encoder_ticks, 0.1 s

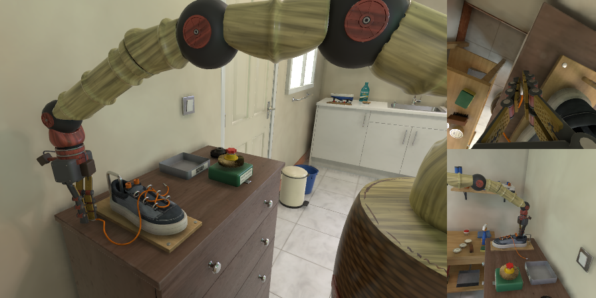R joints 7 65 15 39 0 61 166, 837 -100 37, -2 0 -100, 11 -99 -1, 4. Torso joints 419. Base. Camera 354 389 440, 18 -92 -33, -98 -20 1
2130,2793,2223,2488,2050,2747,3939,4,419,0,0,2048

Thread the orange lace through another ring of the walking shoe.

2133,2859,2184,2426,2050,2773,3950,0,419,0,0,2048
